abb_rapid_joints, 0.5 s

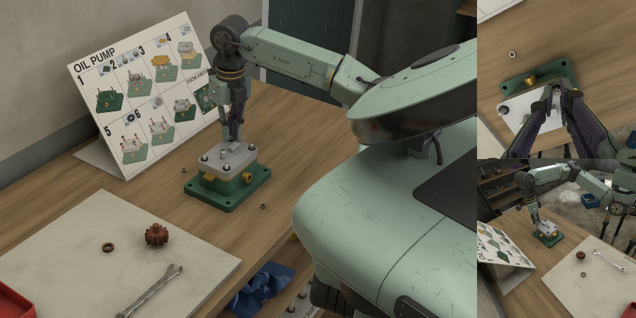R joints 66 116 -82 85 -65 99 33, 726 -170 110, 0 0 -100, -17 -99 0, 11. Torso joints 582. Base. Camera -154 598 848, 61 -55 -57, -67 -75 1
MoveAbsJ [66.0,115.8,-81.8,85.3,-64.8,99.3,33.0], vmax, fine, tool0;
g_MoveTo 10.8;
Set_torso [581.7];
Set_base [0.0,0.0,0.0];

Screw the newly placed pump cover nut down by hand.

MoveAbsJ [65.6,114.9,-80.9,84.7,-65.4,100.5,63.9], vmax, fine, tool0;
g_MoveTo 25.8;
Set_base [-0.1,0.0,0.0];
